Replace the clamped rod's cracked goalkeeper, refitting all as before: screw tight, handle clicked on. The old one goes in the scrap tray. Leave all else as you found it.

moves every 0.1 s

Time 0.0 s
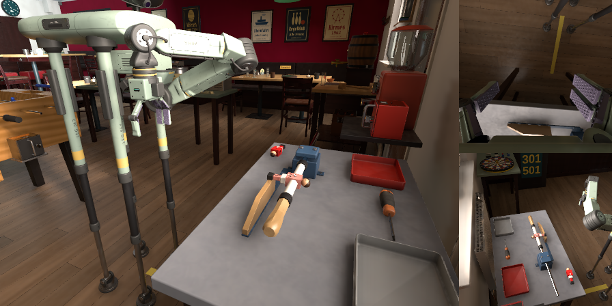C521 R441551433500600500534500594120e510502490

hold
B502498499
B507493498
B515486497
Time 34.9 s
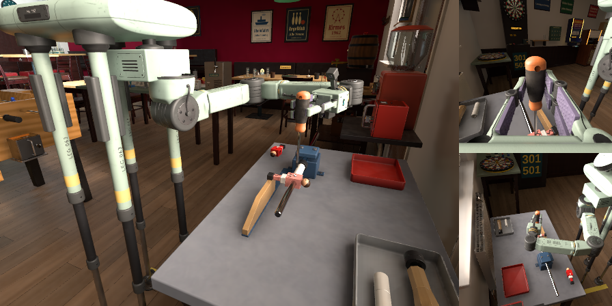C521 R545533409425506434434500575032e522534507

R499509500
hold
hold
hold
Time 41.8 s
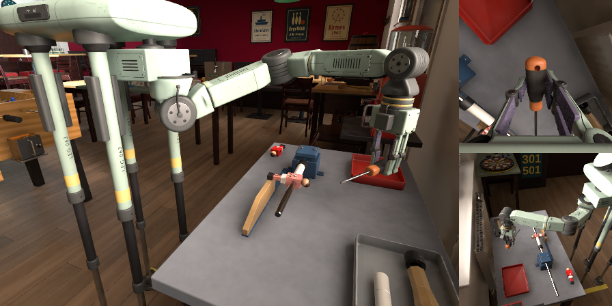C521 R598567400500600500553500415032e539510469

R516519497500461499500
R514528497500467500500
R512537498499472500500
R507541498499482500500
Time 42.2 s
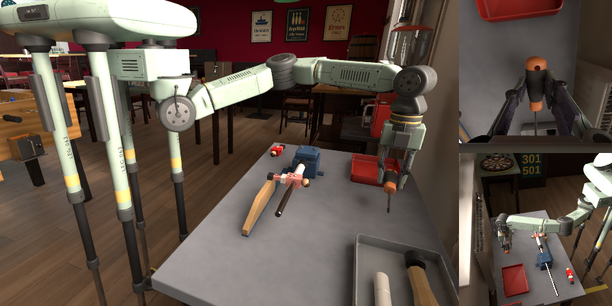C521 R604579399500600500587500451032e541514464

R503538499500491499500
R501528499
R500518500
R500508500
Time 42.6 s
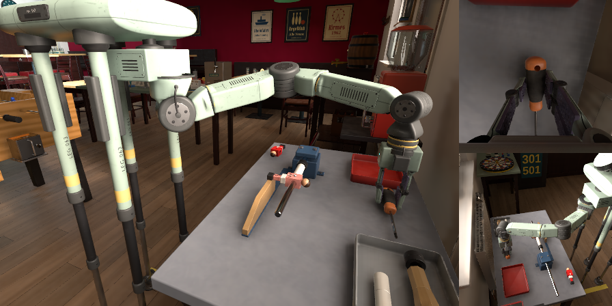C521 R605591399501600500591500458032e543520464

R500502500499500500517
hold
hold
hold
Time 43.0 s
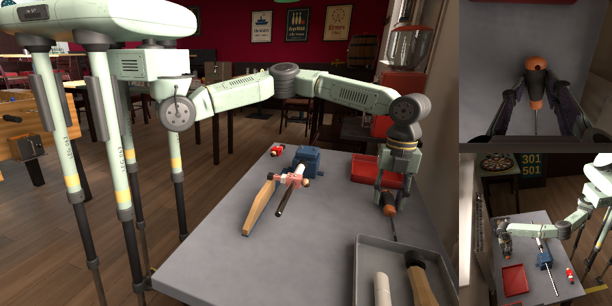C521 R605592399501600500591499459043e543520465

hold
hold
hold
hold
R500491500
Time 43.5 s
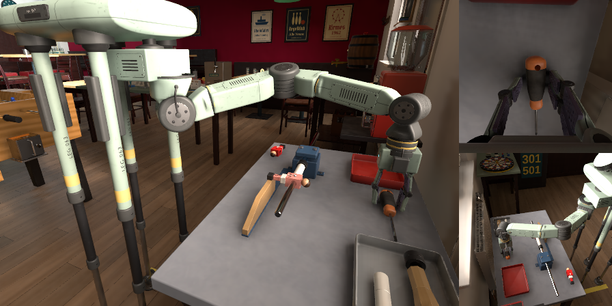C521 R605592399500600500591499458049e543520465

R500481500
R498466501500503500500
R496456501500508501475
R492454501501519500500
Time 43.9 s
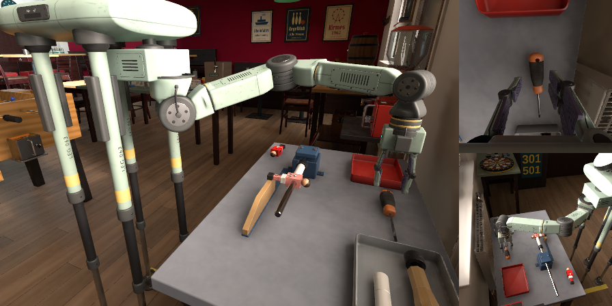C521 R603576399500600499587499451049e541514465

R488463501501530500500
R484477502500541500500
R480488503500549501500
R478496503501553501500
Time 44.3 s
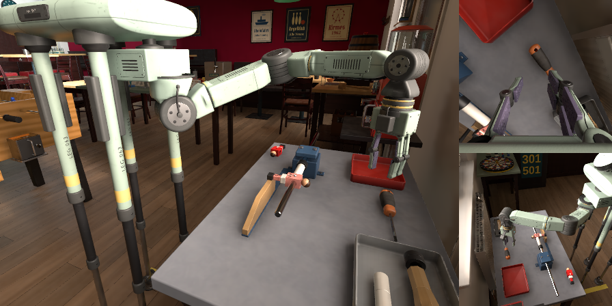C521 R596567400500600500541500409042e539510469

R478499502501554500500
R479500502500554500500
R478499503500555501500
R478499503500555501500
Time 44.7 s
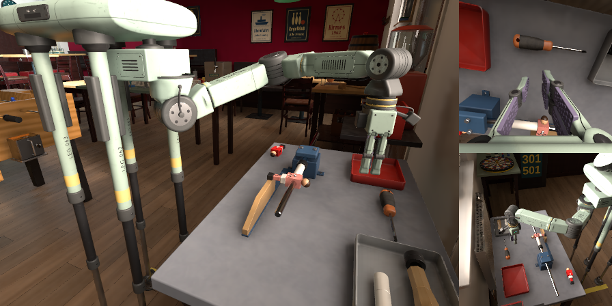C521 R587567401501600500463500407024e537512476

R478499503500554500500
R478499503500554500500
R478499503501554500500
R478500503501554501500
